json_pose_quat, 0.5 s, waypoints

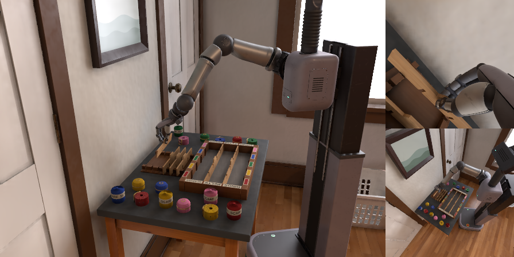R 609 -131 114, 0 0 -100, 92 -39 0, 0, tips 12 32 105, 16 44 102, 3 46 106, -11 47 102. Base. Camera 659 1192 679, -12 -92 -36, -99 14 -2
{"arm": {"position": [0.609, -0.131, 0.114], "rotation": [0.001, 0.835, 0.550, 0.001], "gripper": 0.000, "thumb": [0.012, 0.032, 0.105], "index": [0.016, 0.044, 0.102], "middle": [0.003, 0.046, 0.106], "ring": [-0.011, 0.047, 0.102]}, "base": [0.000, 0.000, 0.000]}

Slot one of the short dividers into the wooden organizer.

{"arm": {"position": [0.524, -0.130, 0.115], "rotation": [0.001, 0.623, 0.782, -0.010], "thumb": [0.015, 0.048, 0.100], "index": [0.017, 0.031, 0.096], "middle": [0.003, 0.045, 0.105]}}
